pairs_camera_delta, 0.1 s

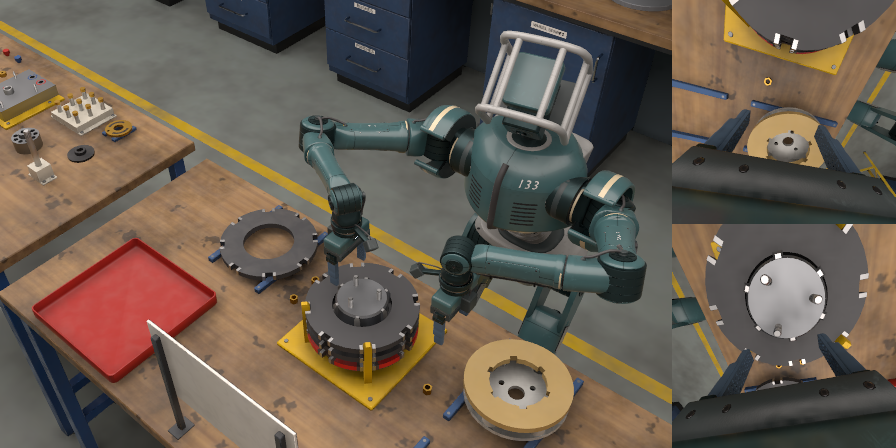R 28 100 1783, 4 74 68, -63 55 -56, 90. L 249 215 1650, 4 74 67, 62 -55 56, 90. Base. Camera 1490, -3 -74 -68

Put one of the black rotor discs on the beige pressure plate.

R: position x=-42 y=-16 z=+23 rotation rx=+0.4 ry=+0.8 rz=+1.4 | L: position x=-42 y=-10 z=+17 rotation rx=-0.2 ry=+0.5 rz=+1.0 | base forward=+0 left=+0 turn_left=+0.0
